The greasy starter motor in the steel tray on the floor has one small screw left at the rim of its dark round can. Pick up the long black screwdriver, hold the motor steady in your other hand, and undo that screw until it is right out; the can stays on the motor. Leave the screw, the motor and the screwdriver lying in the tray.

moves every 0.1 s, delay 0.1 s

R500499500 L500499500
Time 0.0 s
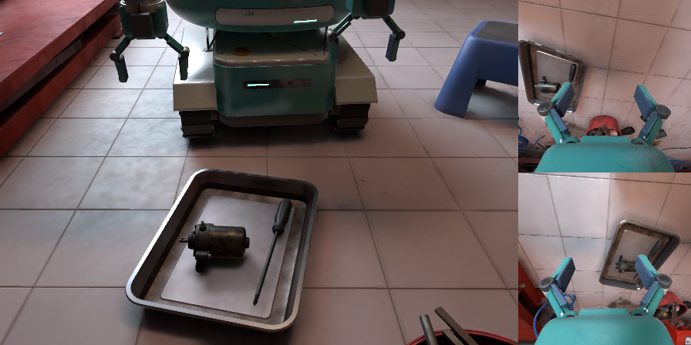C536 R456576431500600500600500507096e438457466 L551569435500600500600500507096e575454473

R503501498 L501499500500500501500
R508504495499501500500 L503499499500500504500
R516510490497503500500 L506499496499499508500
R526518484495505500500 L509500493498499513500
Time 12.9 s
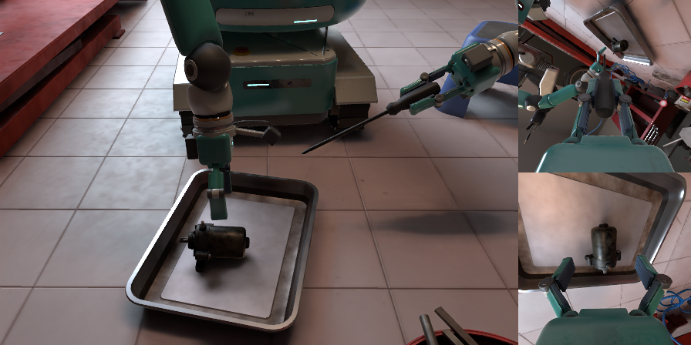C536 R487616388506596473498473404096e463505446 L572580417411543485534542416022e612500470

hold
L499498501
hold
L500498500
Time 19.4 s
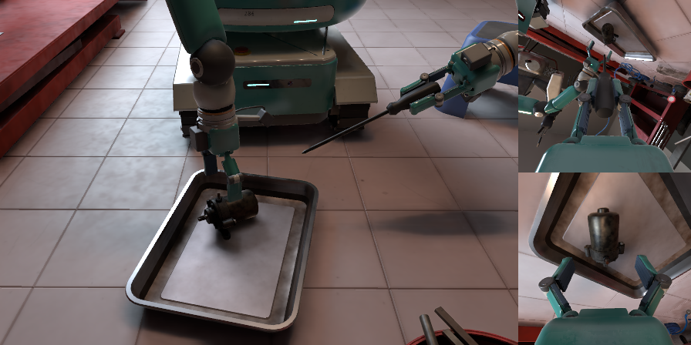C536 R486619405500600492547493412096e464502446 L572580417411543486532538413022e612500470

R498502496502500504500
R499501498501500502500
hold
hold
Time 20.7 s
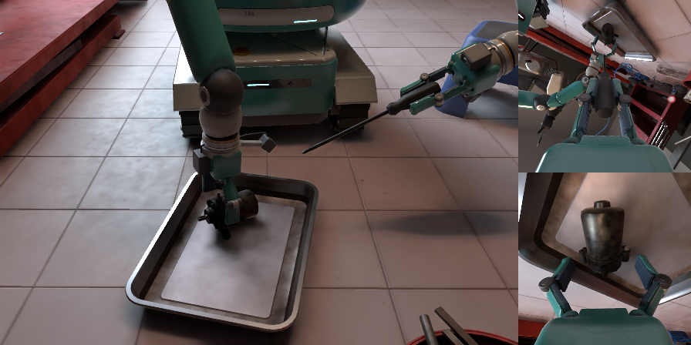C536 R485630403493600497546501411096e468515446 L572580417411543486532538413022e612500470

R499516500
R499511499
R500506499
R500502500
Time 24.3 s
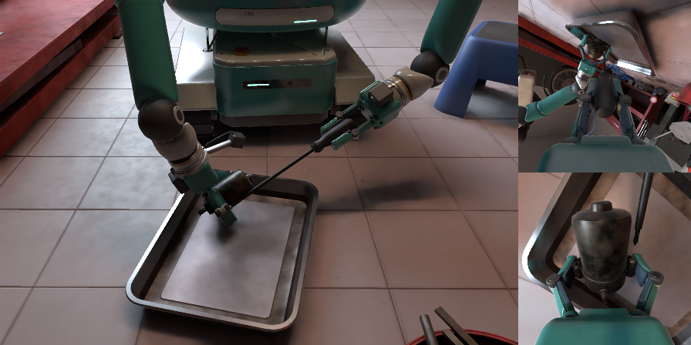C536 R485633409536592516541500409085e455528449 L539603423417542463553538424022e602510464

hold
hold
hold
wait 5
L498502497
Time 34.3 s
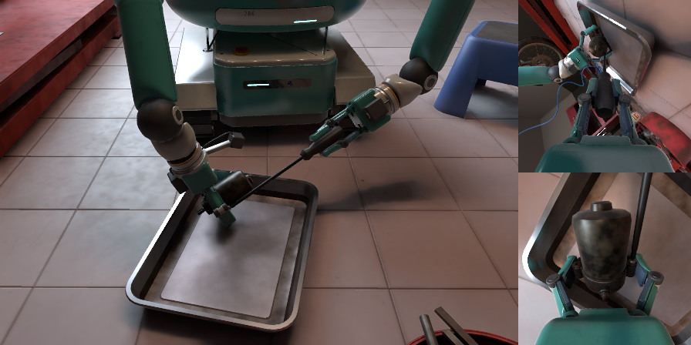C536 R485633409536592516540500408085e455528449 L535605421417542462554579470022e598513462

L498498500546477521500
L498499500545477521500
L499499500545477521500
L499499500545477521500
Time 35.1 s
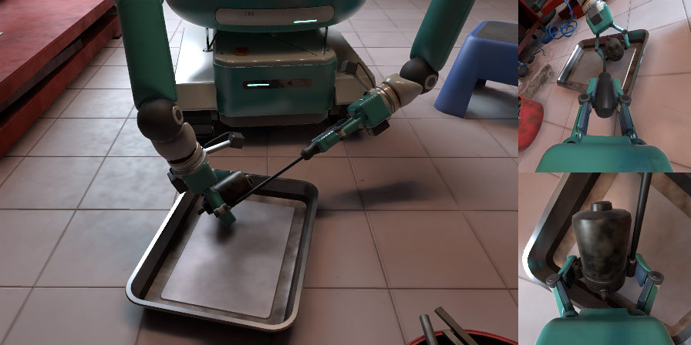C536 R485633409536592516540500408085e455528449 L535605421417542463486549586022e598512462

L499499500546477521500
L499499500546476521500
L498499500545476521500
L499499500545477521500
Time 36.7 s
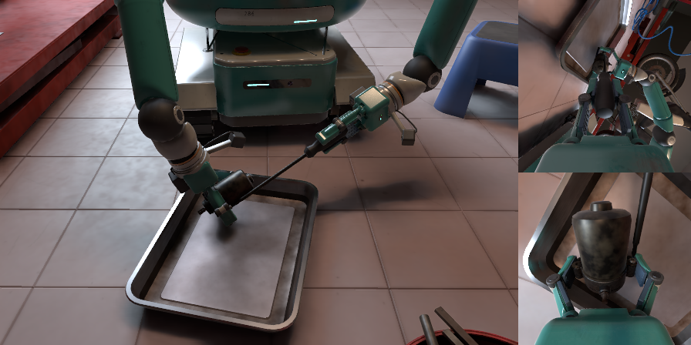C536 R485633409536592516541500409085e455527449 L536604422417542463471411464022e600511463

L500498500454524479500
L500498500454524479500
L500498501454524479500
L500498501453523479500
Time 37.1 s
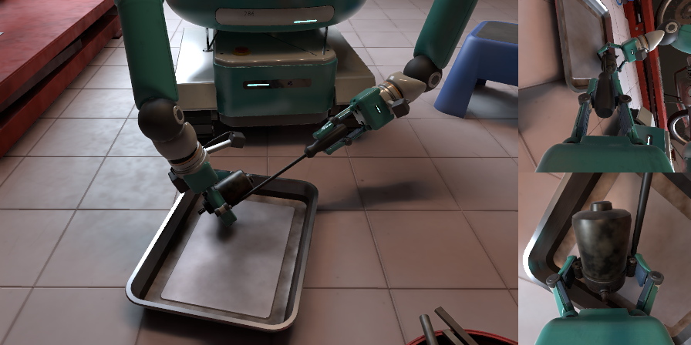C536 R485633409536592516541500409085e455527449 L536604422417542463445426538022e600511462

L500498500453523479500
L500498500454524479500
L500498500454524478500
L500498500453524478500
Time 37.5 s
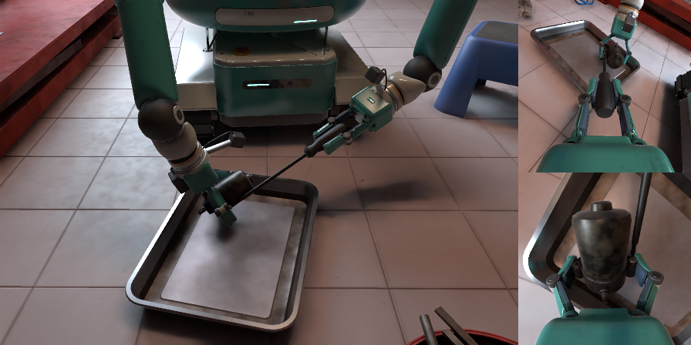C536 R485633409536592516541500409085e455527449 L536604422417542463454488588022e600511463

L500498500453524479500
L500498500454524479500
L500498500454523479500
L500498500454524479500
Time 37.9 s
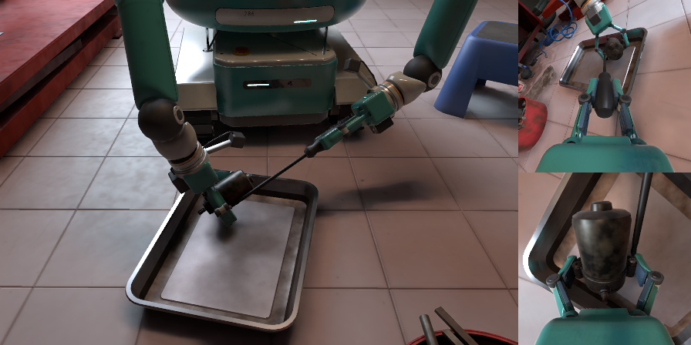C536 R485633409536592516541500409085e455527449 L536604422417542463494559581022e600511463

L500498501454524479500
L500498501453524479500
L500498500453523479500
L500499500454523478500
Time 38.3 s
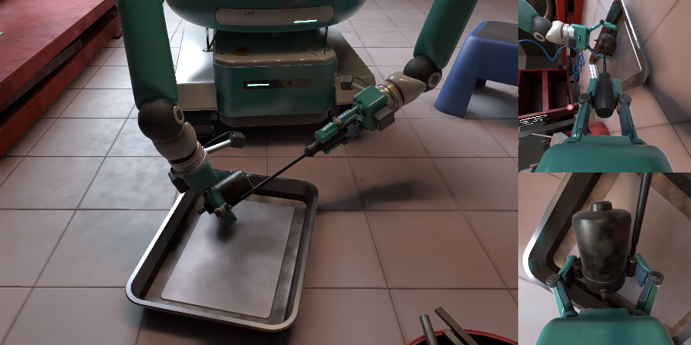C536 R485633409536592516541500409085e455527449 L536604422417542463537591520022e600511463

L500498500454524478500
L500498500454524479500
L500498500455523480500
L499499500466517484500
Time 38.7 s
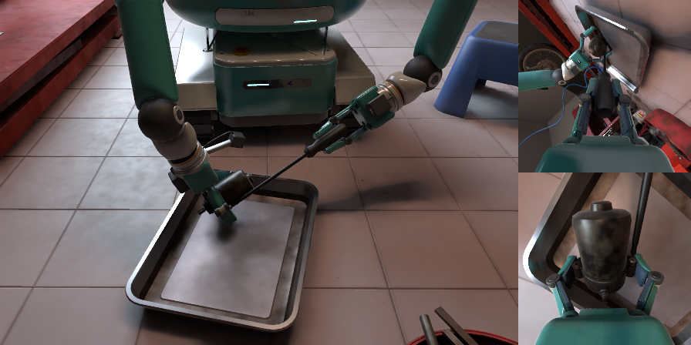C536 R485633409536592516541500409085e455527449 L536604422417542463556570455022e600511462

L499499499478511490500
L498499499489505495500
L497499499
L496500499
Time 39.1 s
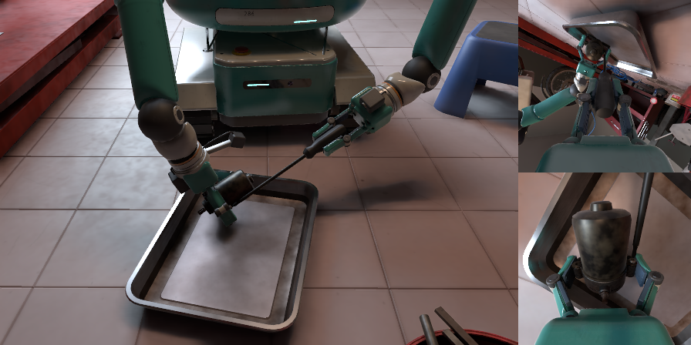C536 R485633409536592516541500409085e455527449 L536605422418542462554538425022e599512462

L496500499
L497500499
hold
hold
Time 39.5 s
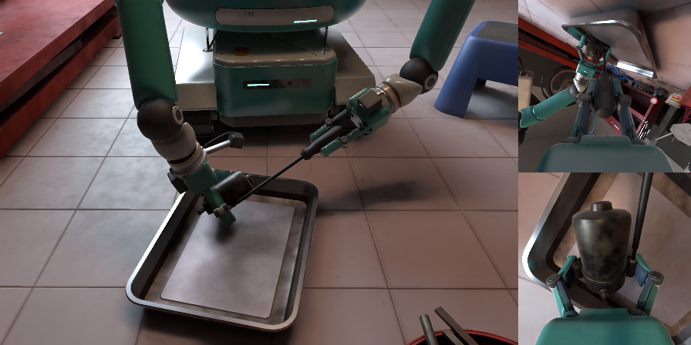C536 R484633409536592516540500408085e455528449 L535605421418542462554538425022e598512462

hold
L499499500519491509500
L499499500537481517500
L498499500544477521500
L498499500545477521500
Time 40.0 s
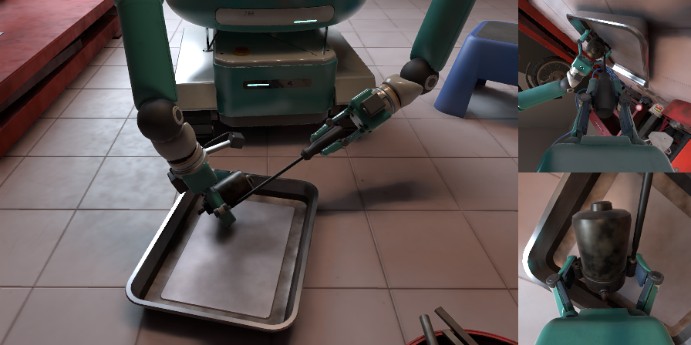C536 R485634409536592516540500408085e455528449 L535605421417542462557562445022e598512462

L499499500546477521500
L499498500546477521500
L498498500546477521500
L498499500546477521500
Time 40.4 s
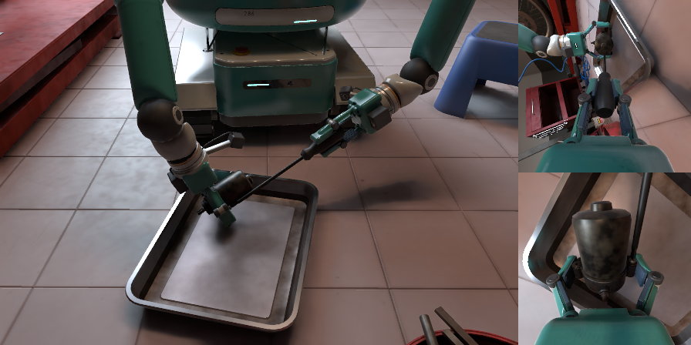C536 R485634409536592516540500408085e455528449 L535605421417542463539591516022e598512462

L498499500546476522500
L498499500546476521500
L499499500545477521500
L499499500545477521500
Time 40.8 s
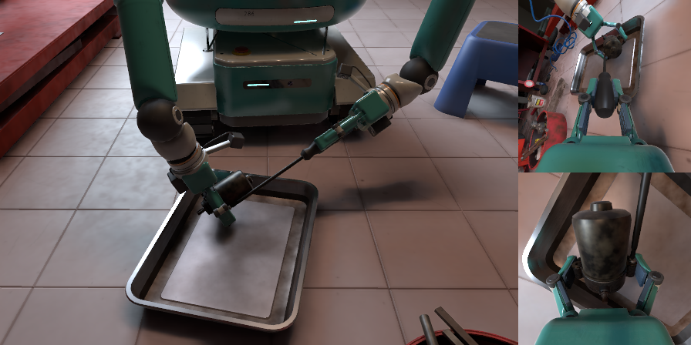C536 R484633409536592516540500408085e454528449 L535605421418542463497563578022e598512462

L499499500546476521500
L498498500546476521500
L498499500546476521500
L499499500546477521500
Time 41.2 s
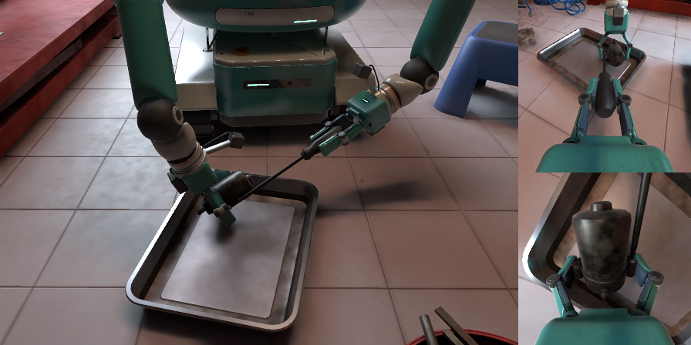C536 R485633409536592516540500408085e455528449 L535605421417542463457496590022e598512462

L499499499545477521500
L498499500545476521500
L498499500546476521500
L499499500546476521500
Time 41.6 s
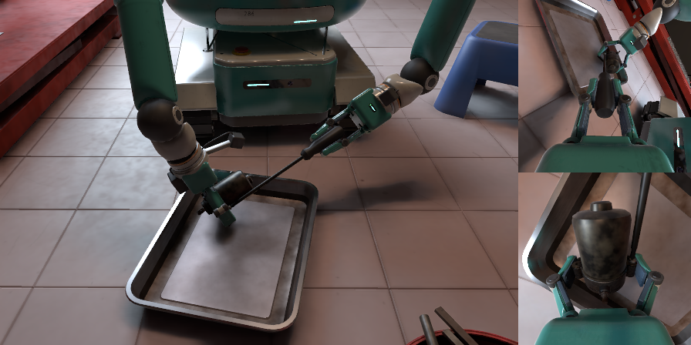C536 R484633409536592516540500408085e455528449 L535605421417542463444432547022e598512462

L499499500546477521500
L499499500546477521500
L498499500546476521500
L499498500542478519500
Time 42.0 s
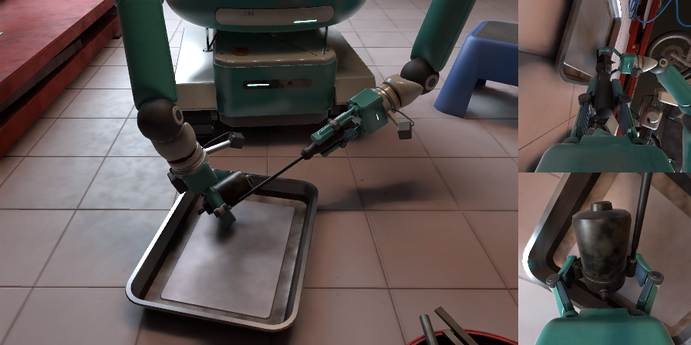C536 R485634409536592516540500408085e455528449 L535605421417542463466410475022e599512462

L503497501521490509500
L506496503495503498500
L505496503474513488500
L502497501461520482500
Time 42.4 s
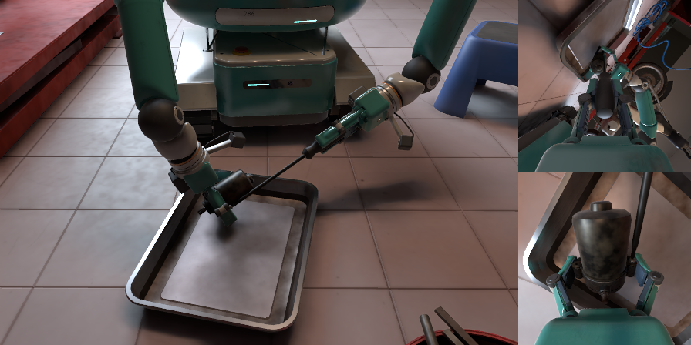C536 R485633409536592516541500409085e455527449 L536605422417542463483419444022e599512462

L500497500455523479500
L500498500453524479500
L500498500454524479500
L500499500454523479500
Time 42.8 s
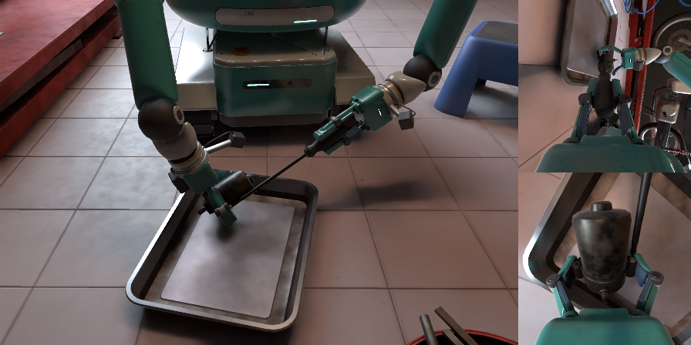C536 R485633409536592516541500409085e455527449 L536604422417542463451414511022e600511463

L500498500453523479500
L500498501453524479500
L500498500454524479500
L500498500454524479500
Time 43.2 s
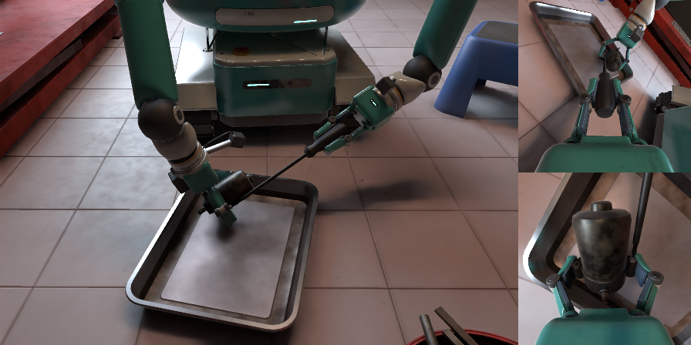C536 R485633409536592516541500409085e455527449 L536604422417542463446462575022e600511463

L500498500454524479500
L500498500453523478500
L500498500453523478500
L500498501454524479500
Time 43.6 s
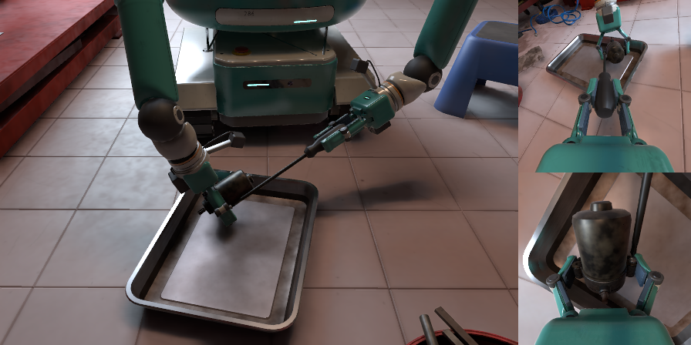C536 R485633409536592516541500409085e455527449 L536604422418542462477535591022e600511463

L500498500454524479500
L500498500454524479500
L500498500454524479500
L501498500453524478500
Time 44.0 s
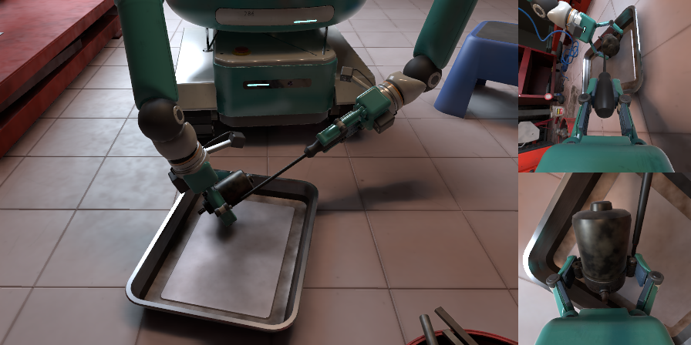C536 R485633409536592516541500409085e455527449 L536604422417542463522585547022e600511463

L500498501453523479500
L500498501454523479500
L500499500454524479500
L500498499456523479500
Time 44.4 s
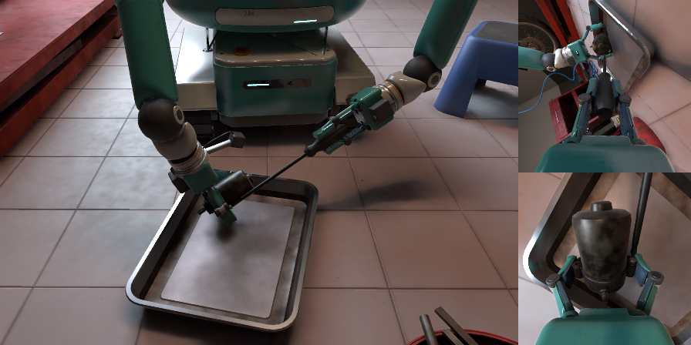C536 R485633409536592516541500409085e455527449 L536604422417542462553580473022e600511463

L499498500466517484500
L498499500478511490500
L498500499489506495500
L497499499
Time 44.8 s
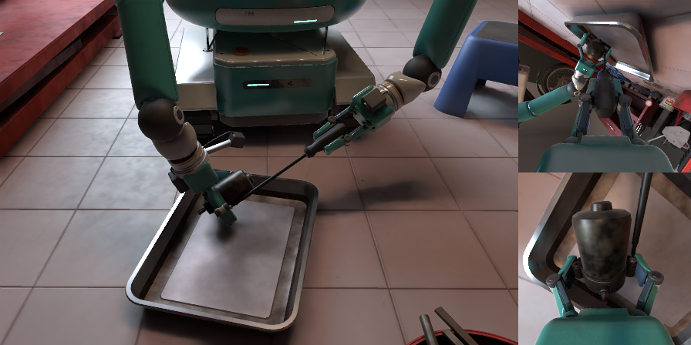C536 R485633409536592516541500409085e455527449 L536604422417542463554541427022e600511462

L496500499
L496500498
L497500499
hold
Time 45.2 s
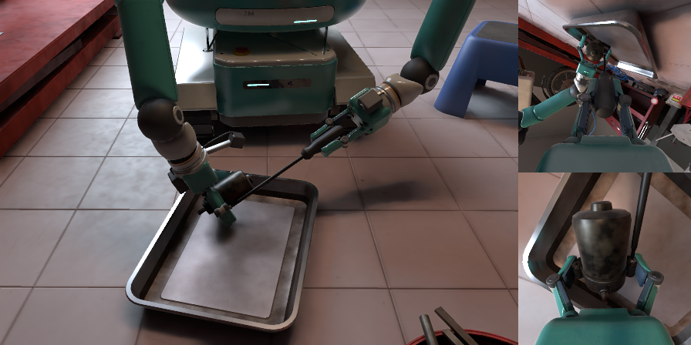C536 R485633409536592516540500409085e455528449 L535605421417542463553538424022e599512462

hold
hold
L499499500519490509500
L499499500537481517500
L499499500544477520500
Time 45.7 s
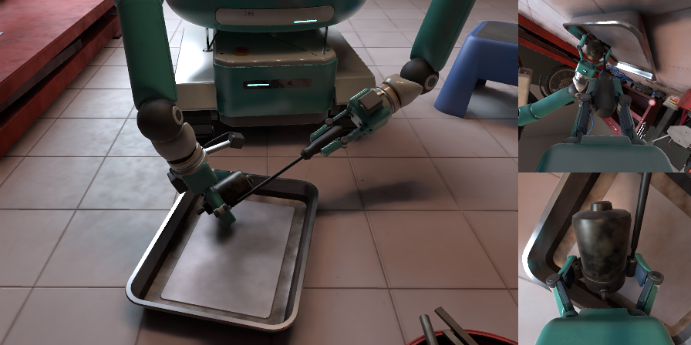C536 R484634409536592516540500408085e455528449 L535605421417542463555548432022e599512462

L499499500545477521500
L499499499546476521500
L498499500546476521500
L499499500546476521500
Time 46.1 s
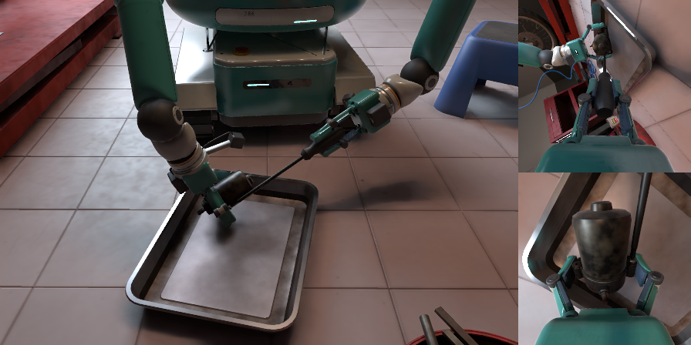C536 R485634409536592516540500408085e455528449 L535605421417542463546589497022e599513462

L499499500546477521500
L499499499546477521500
L498499500546477521500
L498499500546476521500
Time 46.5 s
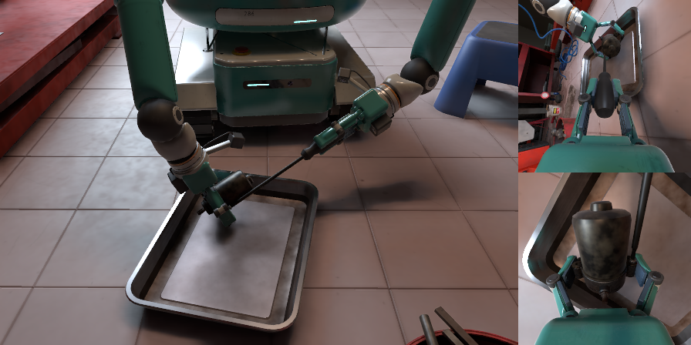C536 R485634409536592516540500408085e455528449 L535605421417542463509575565022e599512462

L498499500546476521500
L499499500546477521500
L499499500546477521500
L499499500546477521500
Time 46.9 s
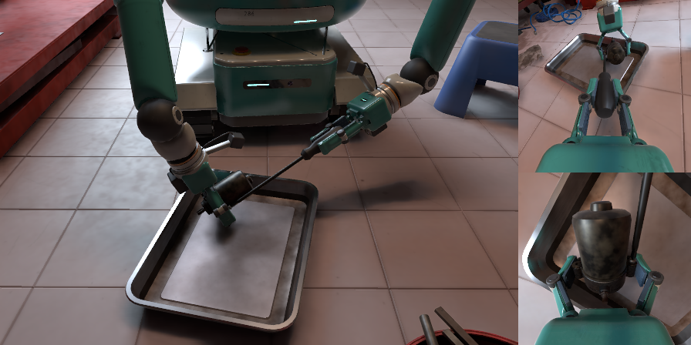C536 R484634409536592516540500408085e455528449 L535605421417542462465515593022e599512462

L498499500546477521500
L498499500546477521500
L498499501546477521500
L498499501546477521500
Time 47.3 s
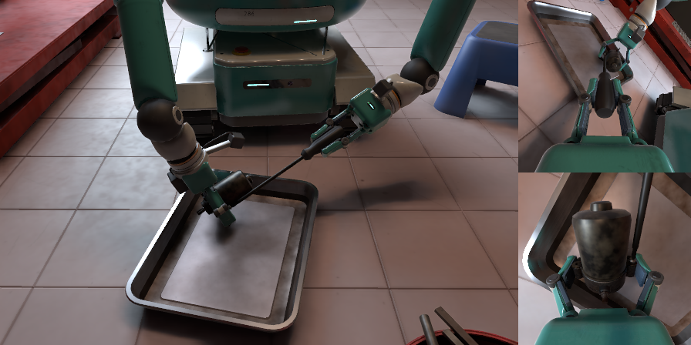C536 R484634409536592516540500408085e454528449 L535605421417542463444445562022e599512462

L498499500546477521500
L498499500546477521500
L498499500546477521500
L498499500546477521500
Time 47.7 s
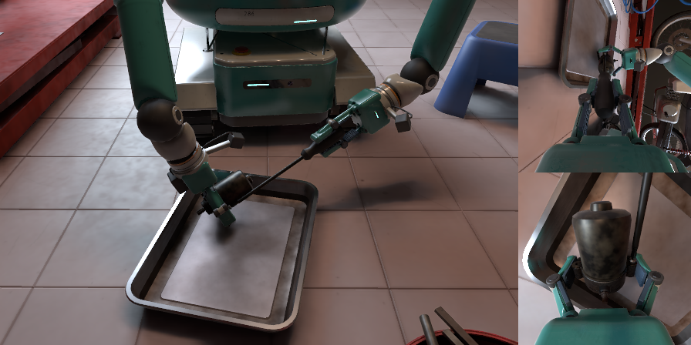C536 R484634409536592516540500408085e454528449 L535605421417542463457410493022e599512462

L499498501541479519500
L502497502520489510500
L506495503496502498500
L505495503475514488500
